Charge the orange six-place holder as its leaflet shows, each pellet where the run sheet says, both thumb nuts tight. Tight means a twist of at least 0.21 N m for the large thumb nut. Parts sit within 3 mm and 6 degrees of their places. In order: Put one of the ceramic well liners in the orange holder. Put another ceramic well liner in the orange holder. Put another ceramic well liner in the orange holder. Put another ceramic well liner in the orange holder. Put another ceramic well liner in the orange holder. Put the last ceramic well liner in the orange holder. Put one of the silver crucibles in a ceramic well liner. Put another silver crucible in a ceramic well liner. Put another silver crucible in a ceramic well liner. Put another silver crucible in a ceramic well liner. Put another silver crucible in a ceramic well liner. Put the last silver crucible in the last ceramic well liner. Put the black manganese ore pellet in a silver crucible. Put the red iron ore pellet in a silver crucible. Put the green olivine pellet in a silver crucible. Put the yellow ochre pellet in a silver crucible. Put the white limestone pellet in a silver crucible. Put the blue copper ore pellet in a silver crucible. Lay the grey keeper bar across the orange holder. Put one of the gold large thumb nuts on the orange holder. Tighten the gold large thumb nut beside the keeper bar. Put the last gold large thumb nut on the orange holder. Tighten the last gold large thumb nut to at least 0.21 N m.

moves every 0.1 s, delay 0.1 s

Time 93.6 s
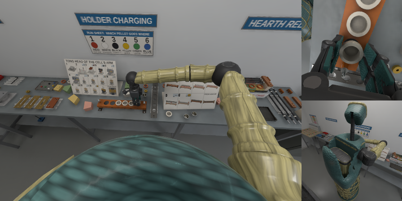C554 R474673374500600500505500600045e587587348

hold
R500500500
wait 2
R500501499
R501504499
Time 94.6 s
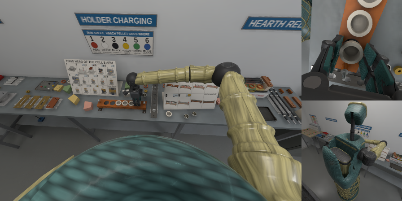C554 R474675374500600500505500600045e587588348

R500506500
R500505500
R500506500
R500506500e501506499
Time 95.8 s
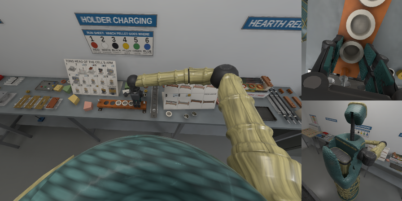C554 R474679374500600500505500600052e586590347

hold
R500494499
R501484499
R505477499e507486500
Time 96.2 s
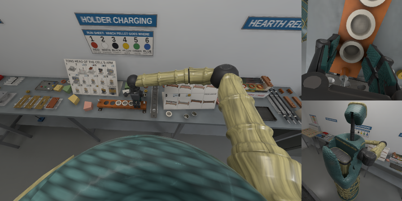C554 R474679374500600500505500600057e586590347

R509475497e512489498
R515478496
R521482494
R527487492e527491492
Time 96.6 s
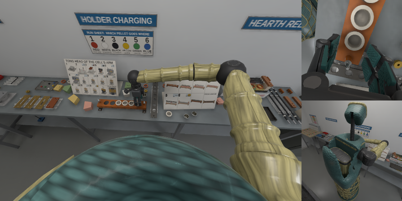C554 R480668372500600501505499600057e594582346

R533492490e532495489
R541497489499500500503e540494485
R546502487e542497482
R549507485e544499479
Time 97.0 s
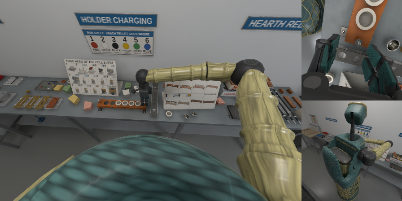C554 R495665368499600500505500600060e611580340

R549510485e543501477
R550511485e544503474
R549512485e541503473
R548515485e540501472
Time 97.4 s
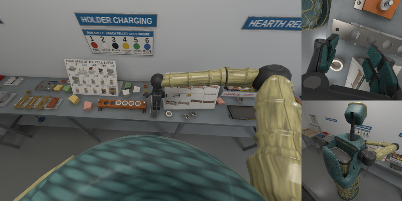C554 R517669361499600500505500600060e630581328

R544516486500500500503e534503473
R535516490e527506477
R523516493e516508485
R512511496
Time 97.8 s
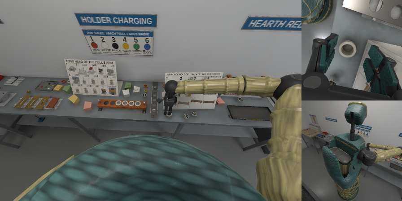C554 R534676356499600501505499600063e642583319

R504505498
hold
hold
R499511499
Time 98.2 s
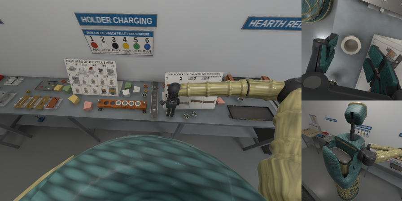C554 R536678355499600500505500600063e643583318

R498521499
R498523499e494514503
R499517500e497511501
R500510499e498508500
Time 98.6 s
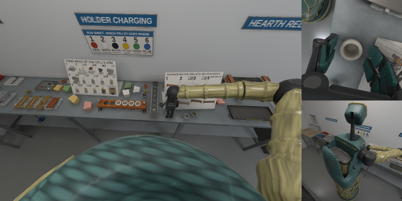C554 R535686355499600500505500600063e641588319

Re500504499
hold
R500499500500500499477
hold
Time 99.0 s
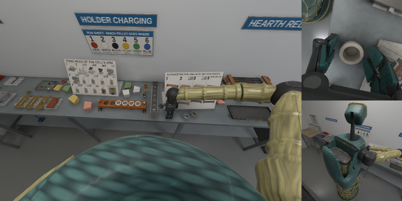C554 R535688355499600500505500600062e641589319

hold
hold
hold
hold
R500491500
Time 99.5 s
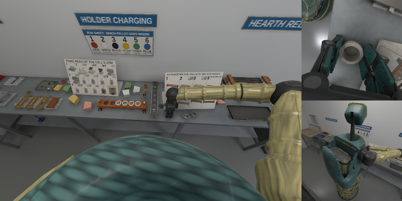C554 R535688355500600500505500600045e641589319

R501481499
R504473495e509485494
R508471491e513484490
R513472488e518485485
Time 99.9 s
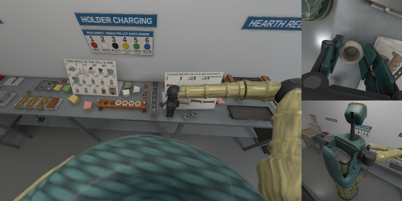C554 R537679353500600501505499600045e645583316

R518477484499499500500
R521483479
R524487476499499500500e524490474
R526491474499498500500e526494470
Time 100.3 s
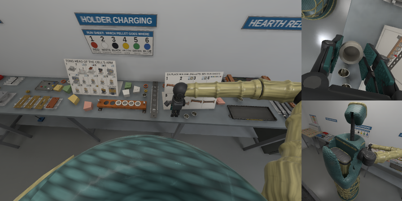C554 R545670346500600500504500600045e654577307

R526495475e524497470
R520501481
R513505488
R505504495
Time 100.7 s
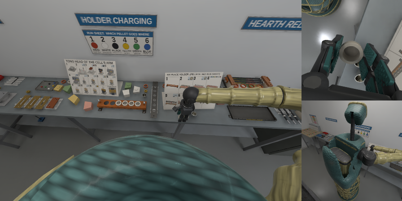C554 R554669337500600500503500600045e661577298

hold
R499500500
hold
hold
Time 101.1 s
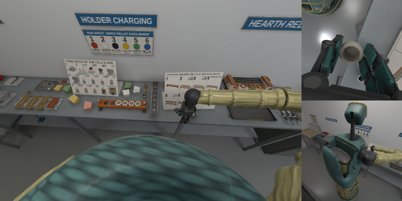C554 R555670336500600500502500600045e662577296

B500500503
B500500509
B500500516
B500500522
B500500528
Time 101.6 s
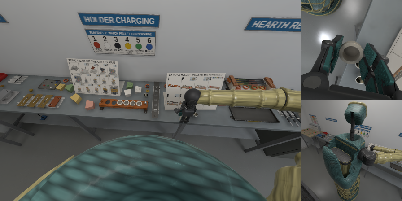C554 R555670336500600500502500600045e661577298

B500500534
B500500539
R499500500500499500500 B500500545
B500500551
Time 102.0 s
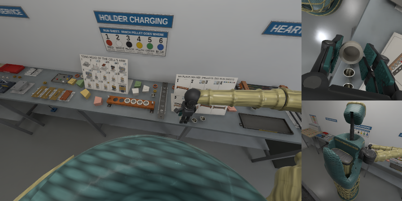C554 R555670336500600500502500600045e661577299

B500500556
R499499501 B500500561
B500500564
B500500569
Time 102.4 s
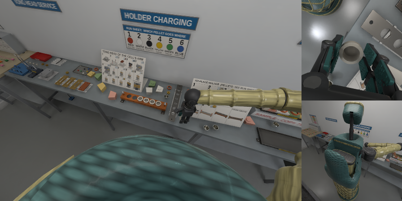C554 R555670336500600500502500600045e660577301

R499500500 B500500573
B500500576
B500500579
B500500580
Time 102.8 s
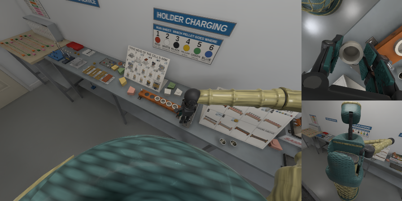C554 R555670336500600499502501600045e659577301

B500500583
B500500585
R498500500 B500500585
B500500586
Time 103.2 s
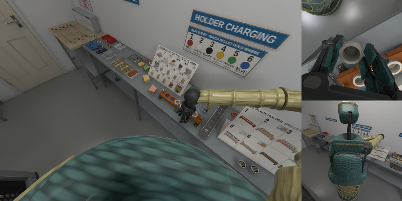C554 R555670336500600499502501600045e659577302

B500500585
R500499499501500500500 B500500586
B500500585
B500500584
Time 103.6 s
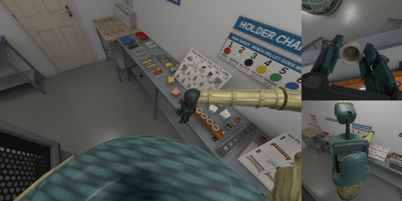C554 R555670336500600500502500600045e659577302

B500500581
B500500579
B500500576
B500500572
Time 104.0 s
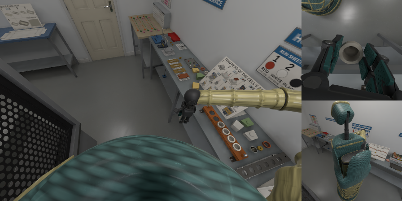C554 R555670336500600500502500600045e662577296

B500500570
B500500566
B500500562
B500500556
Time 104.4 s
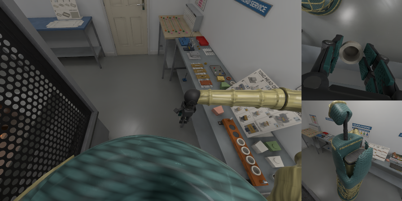C554 R555670336500600500502500600045e662577296

B500500551
B500500546
B500500540
B500500535
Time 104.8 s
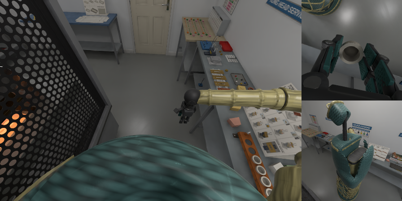C554 R555670336500600500502500600045e662577296

B500500529
R501500499 B500500522
B500500516
B500500510
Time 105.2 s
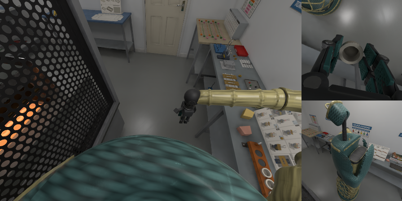C554 R555670335500600500502500600045e662577296

R500499500
B503500500
B508500499
B514500499
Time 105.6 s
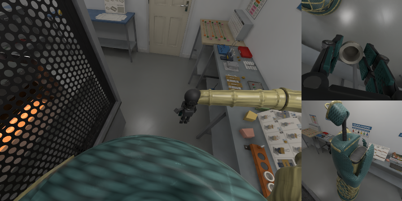C554 R556670336500600500502500600045e663577297

B520500500
B525500500
B530500499
B535500499
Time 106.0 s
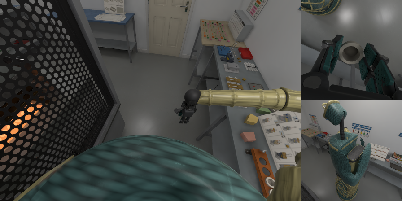C554 R555670336500600500502500600045e663577298

B540500500
B545500500
B549500500
R500500500 B553500500
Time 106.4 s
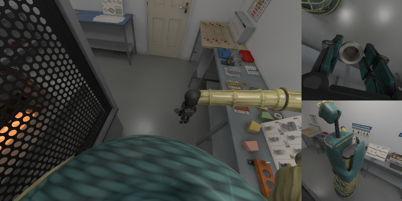C554 R555670336500600500502500600045e662577296

B557500499
B560500499
B563500500
B564500500
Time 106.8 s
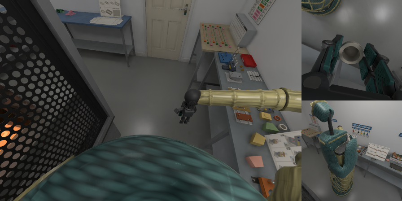C554 R556670336500600500502500600045e662577296

B567500500
B568500500
B569500499
B571500499
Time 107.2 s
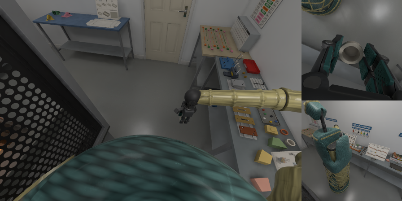C554 R556670335500600500502500600045e663577300

B571500500
B570500500
B569500500
B567500500
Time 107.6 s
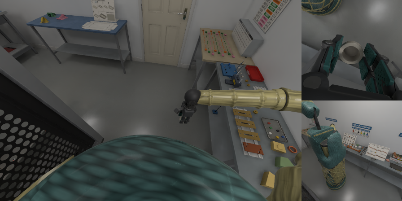C554 R556670335500600500502500600045e662577296

B566500500
B564500499
B562500499
B559500500
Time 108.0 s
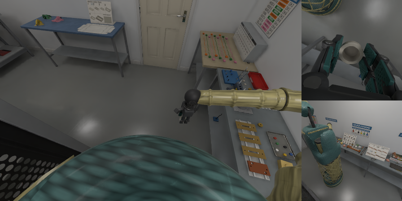C554 R556670335500600500502500600045e663577299

B555500500
B551500500
B547500500
B543500500
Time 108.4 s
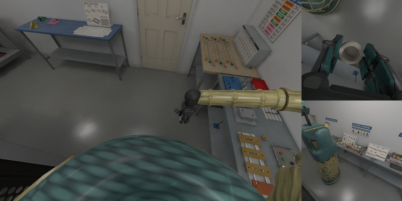C554 R555670335500600500502500600045e663577298

B538500500
B534500500
B529500499
B522500499
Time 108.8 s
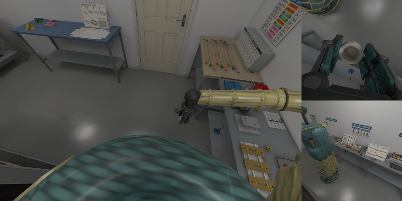C554 R555670335500600500502500600045e663577297

B517500500
B512500500
hold
B501500499
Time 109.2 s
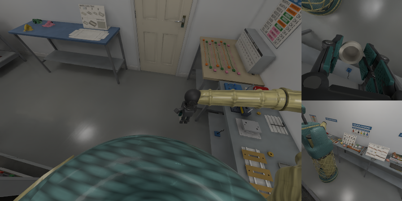C554 R555670335500600500502500600045e662577296

B500500495
B500500488
B500500482
B500500476
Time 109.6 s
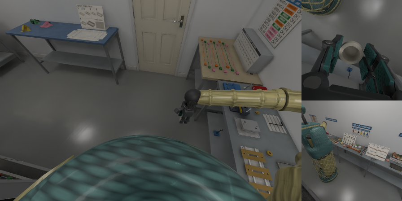C554 R556670335500600500502500600045e663577295

R500499499500501500500 B499500470
R500499499 B499500464
B500500458
B500500454
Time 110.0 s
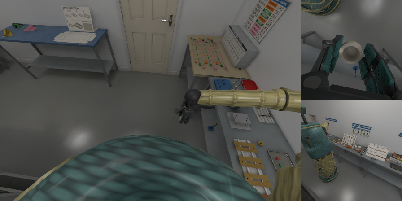C554 R556670335500600500503500600045e664577293

B500500449
R500500499 B500500444
B500500439
B500500435
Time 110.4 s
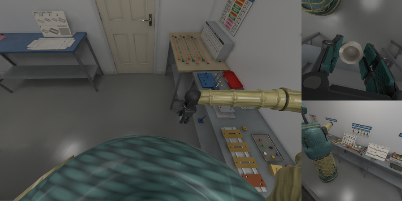C554 R556670335500600500502500600045e663577296

R500499500 B500500431
B500500428
B500500424
B500500422
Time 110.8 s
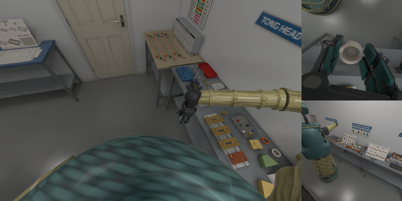C554 R556670335500600500502500600045e665576291

B500500419
R500500500 B500500416
B500500416
B500500416
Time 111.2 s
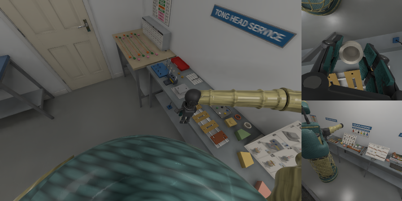C554 R556670335500600500502500600045e665576290

B500500413
B500500415
B500500415
B500500415
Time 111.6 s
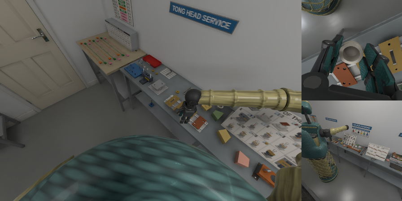C554 R556670335500600500502500600045e665576290

B500500417
B500500418
B500500419
B500500422
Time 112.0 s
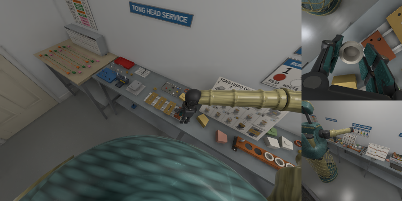C554 R556670335500600500502500600045e665576291

B500500424
B500500428
B500500431
B500500436
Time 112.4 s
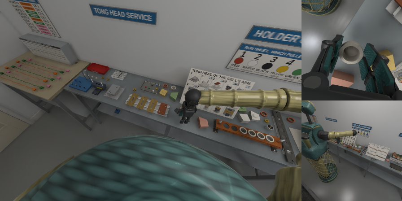C554 R556670335500600500502500600045e665576291

B500500440
B500500445
B500500449
R498500500 B500500453
